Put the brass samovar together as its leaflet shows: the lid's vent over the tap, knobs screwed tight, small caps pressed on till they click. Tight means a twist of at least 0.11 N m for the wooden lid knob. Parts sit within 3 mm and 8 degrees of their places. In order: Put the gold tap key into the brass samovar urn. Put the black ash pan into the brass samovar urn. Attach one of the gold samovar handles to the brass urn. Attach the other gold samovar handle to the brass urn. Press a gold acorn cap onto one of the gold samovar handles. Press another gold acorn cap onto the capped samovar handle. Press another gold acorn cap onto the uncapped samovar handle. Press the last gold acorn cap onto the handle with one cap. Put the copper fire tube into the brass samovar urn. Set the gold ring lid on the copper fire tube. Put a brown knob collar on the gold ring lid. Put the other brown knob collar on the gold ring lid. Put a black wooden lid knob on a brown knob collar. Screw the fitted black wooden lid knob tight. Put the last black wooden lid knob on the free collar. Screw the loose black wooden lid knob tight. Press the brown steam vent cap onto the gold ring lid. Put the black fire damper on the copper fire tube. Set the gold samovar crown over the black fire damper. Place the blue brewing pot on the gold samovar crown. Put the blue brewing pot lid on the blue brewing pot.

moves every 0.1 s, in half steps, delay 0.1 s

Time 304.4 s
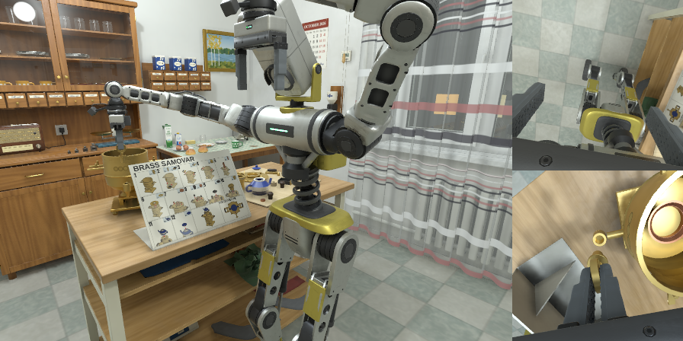C515 R369555538500600500465500594008e432516570 L501500416500600500437500578110e566469397

R500512500
R500528500
R503548503500502500500
R503560503
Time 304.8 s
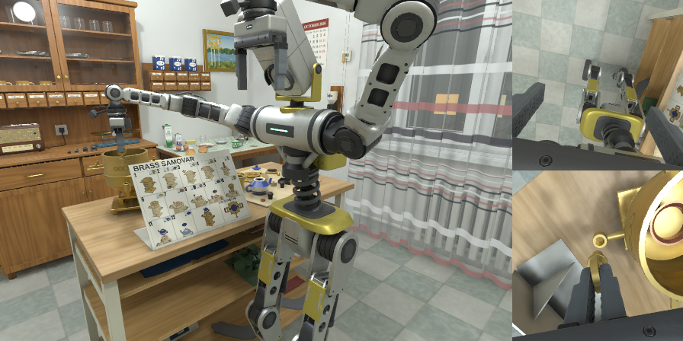C515 R369559538500600500465500594008e432517570 L501500416500600500437500578110e566469397

R503564503500502500500
R501560503
R501548503
R502532501
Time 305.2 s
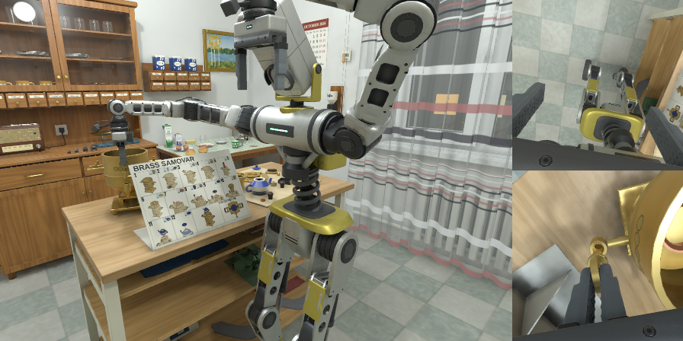C515 R369573539500600500466500594008e433522573 L501500416500600500437500578110e566469397

R502516501
hold
hold
hold
R500498500500502500500
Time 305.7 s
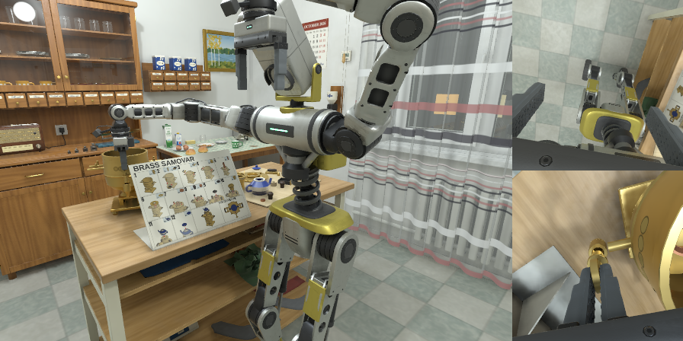C515 R370575539500600500466500594008e434522573 L501500416500600500437500578110e566469397

hold
R498502499
R498506499
R500508500
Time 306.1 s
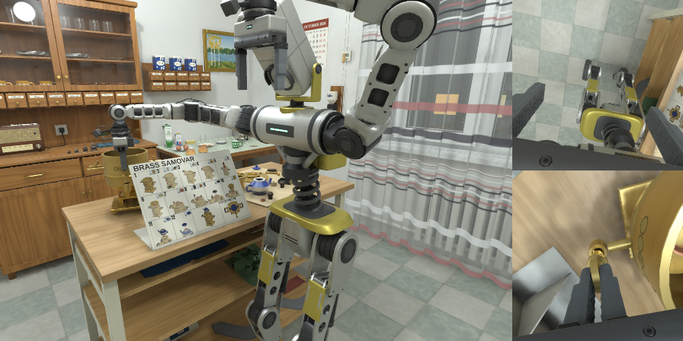C515 R369575539500600500467500594008e433522573 L501500416500600500437500578110e566469397

R500508500
hold
hold
hold
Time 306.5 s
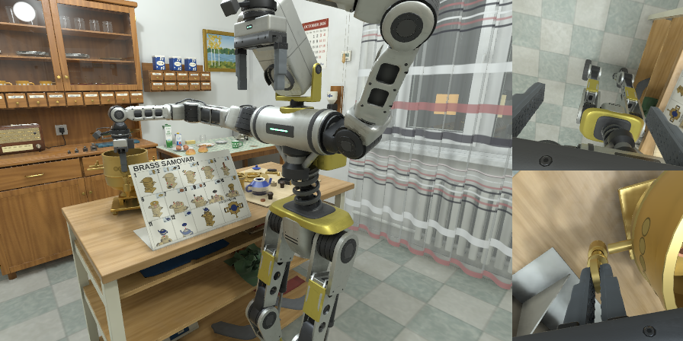C515 R369577539500600500467500594008e433523573 L501500416500600500437500578110e566469397

R500510500
R502520501
R502526501
R500524500
R500514500
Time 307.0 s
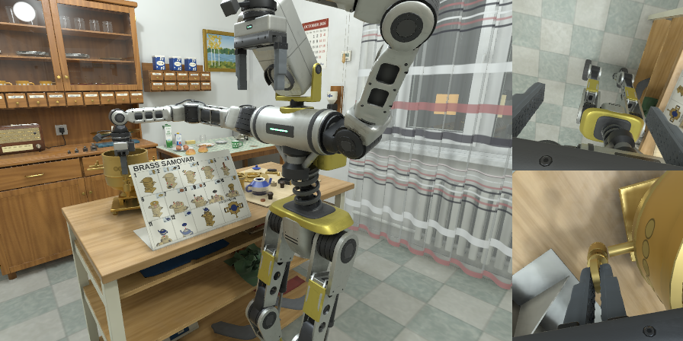C515 R370580539500600500467500594008e433523573 L501500416500600500437500578110e566469397

hold
hold
R500500500500500500518
hold
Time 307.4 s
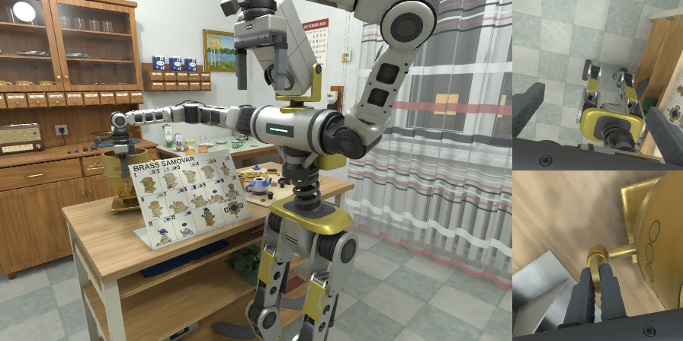C515 R370582539500600500467500594008e433524573 L501500416500600500437500578110e566469397

hold
hold
R500496500
R500482500
R501464498
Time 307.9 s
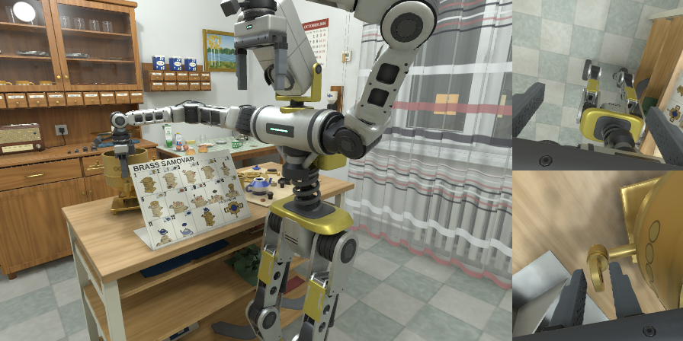C515 R370582539500600500467500594026e433524573 L501500416500600500437500578110e566469397

R501442492
R501426483498498499500e494476489
R503426464491492496500
R505438443480484491518
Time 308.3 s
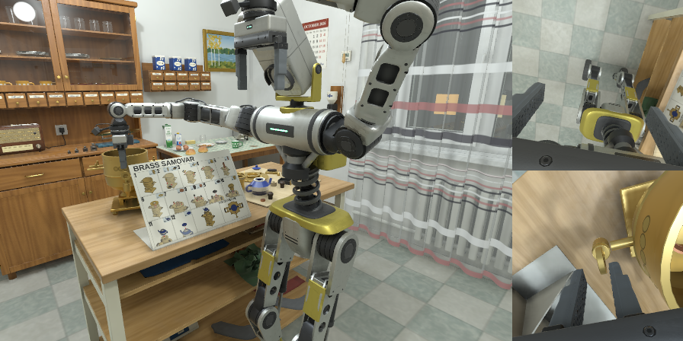C515 R370571537500600499466501594026e433521572 L501500416500600500437500578110e566469397

R507454424471478485500
R508464412468474484500
R511470404469474482500
R513472405471474481500
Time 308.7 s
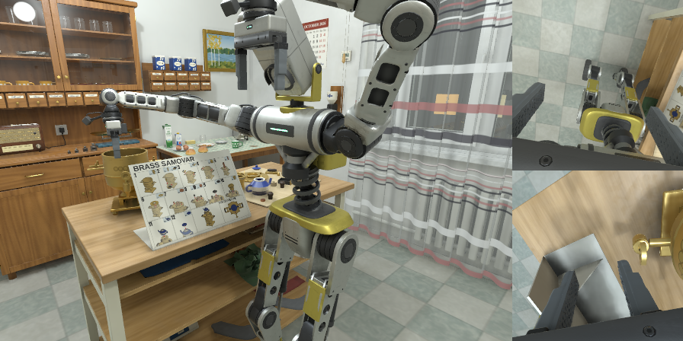C515 R371559520512597479452525584044e428516562 L501500416500600500437500578110e566469397

R511474413473476482500
R508478425477480483500e478490436
R506484446481486488500
R505486463488490493500
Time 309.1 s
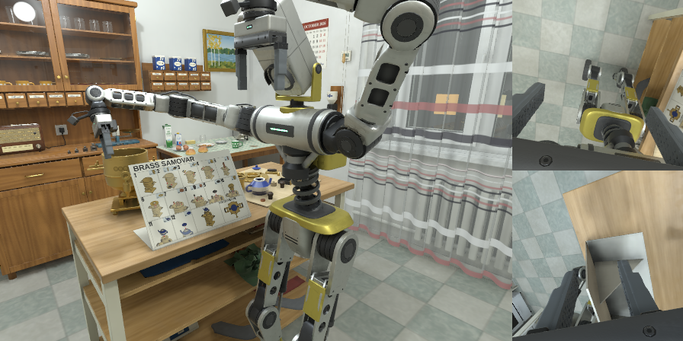C515 R373554504527590466445544571044e423515552 L501500416500600500437500578110e566469397

R503494482493494495500
hold
hold
hold
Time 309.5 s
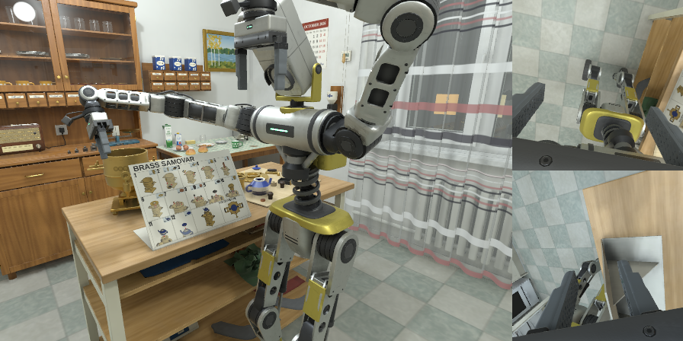C515 R374553499533586462443550565044e422515547 L501500416500600500437500578110e566469397

B497500500
B488500500
B475500499
B462500499
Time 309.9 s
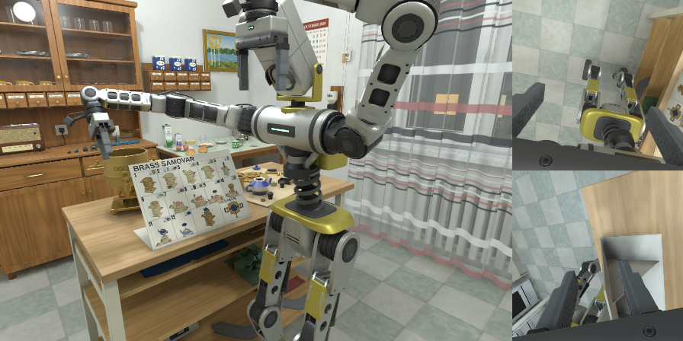C515 R376553501533587462443550565044e423515548 L503500417501600500437500578110e567469398

B452500499
B444500499
B438500499
B435500499
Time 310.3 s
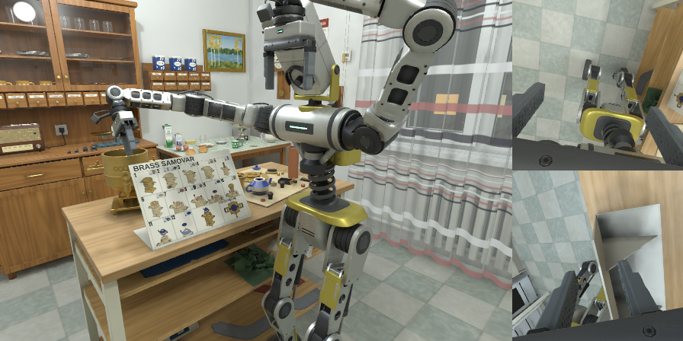C515 R392553515533587462443550565044e438515560 L519500431500600500438500578110e582469410

B435500499
B438500499
B444500499
B452500499
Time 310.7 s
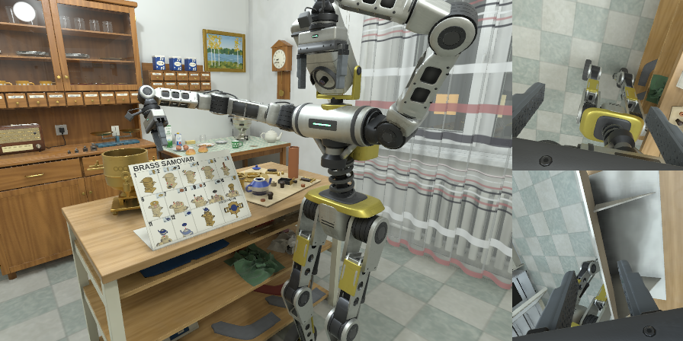C515 R414553532532587462443550566044e460515578 L541499449500600500438500578110e603469427

B462500499
B473500499
B486500499
hold
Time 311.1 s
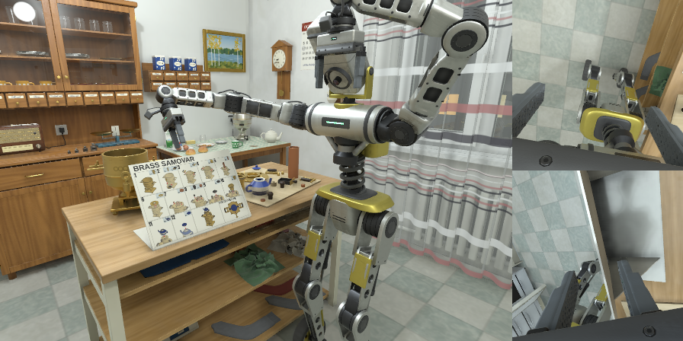C515 R426552543532587462444550566044e475515590 L553499459500600500438500579110e617469439

hold
hold
hold
hold
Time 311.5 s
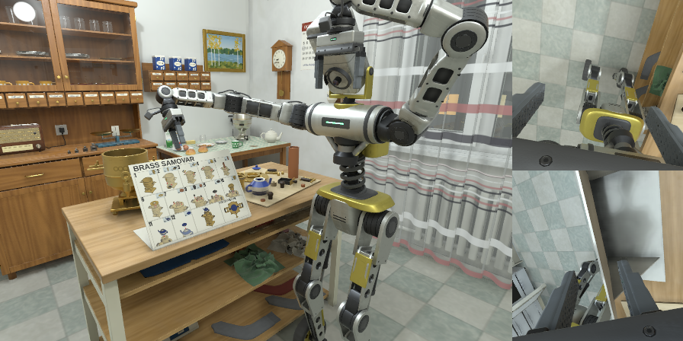C515 R426553542532587462444550566044e474515589 L552500458500600500438500579110e617469438

hold
hold
R502512494
R507524490
R511536485
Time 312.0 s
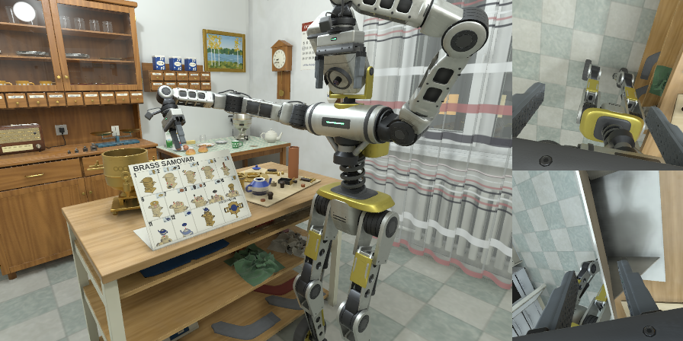C515 R426554542532587462444550566044e474515590 L552500458500600500438500579110e617469438

R512544481
R515544480
R514542482
R511532485
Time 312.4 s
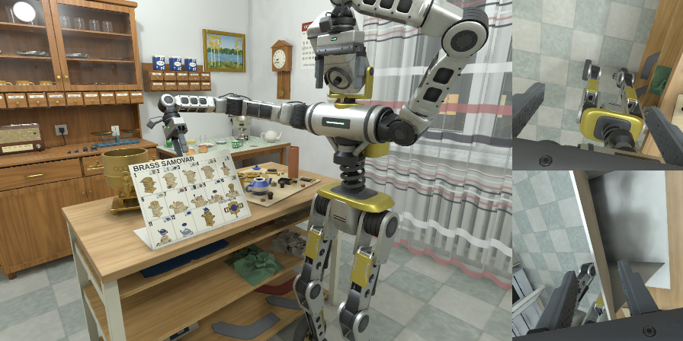C515 R428562538532587462444550566044e475519592 L552500458500600500438500579110e617469438

R508524491
R505512493
R503506497
hold
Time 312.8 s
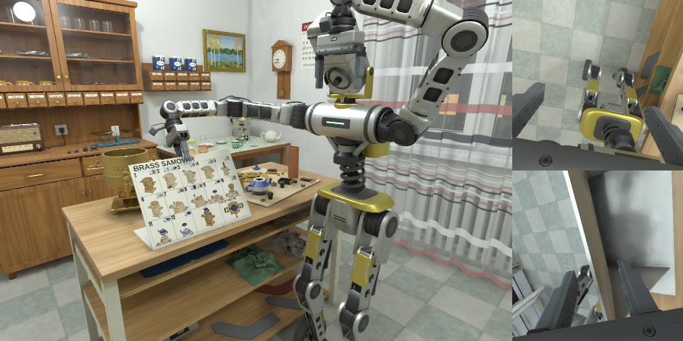C515 R430567536532587462444550566044e475521594 L552500458500600500438500579110e617469438

hold
R499500502500500500460
R499500502500500500460
R500500500500500500473
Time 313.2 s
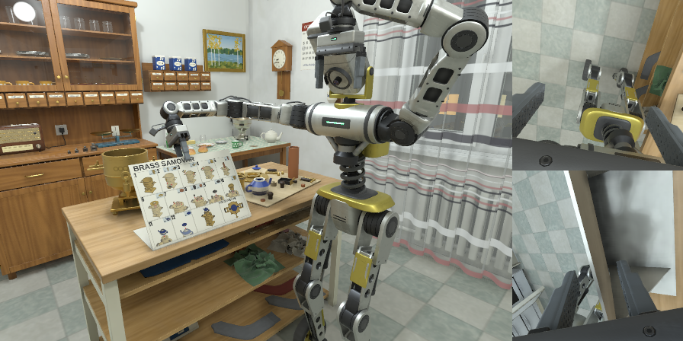C515 R431568536532587462444550566027e475521594 L552500458500600500438500579110e617469438

hold
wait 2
R500486500
R499472497500502500500
R502468490500512500500
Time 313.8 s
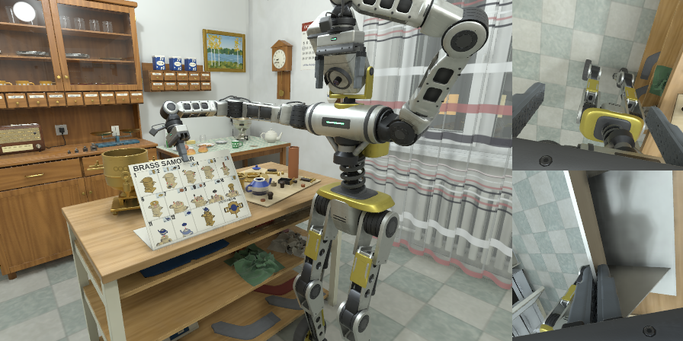C515 R430567536532587462444550566003e475521594 L552500458500600500438500579110e617469438

R503476484498524499500
R506486476498536499500e513488530
R506494470498544499500
R507496468499548497500
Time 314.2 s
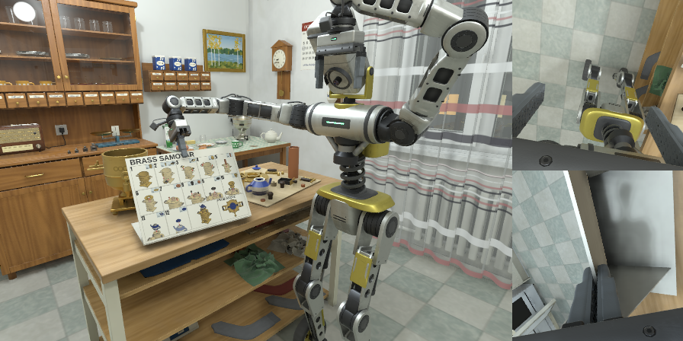C515 R431562533525587458455549575003e476518597 L552500458500600500438500579110e617469438

R506498470499548497500
R506498470499548497500
R508498471498546499500
R507496473498542499500
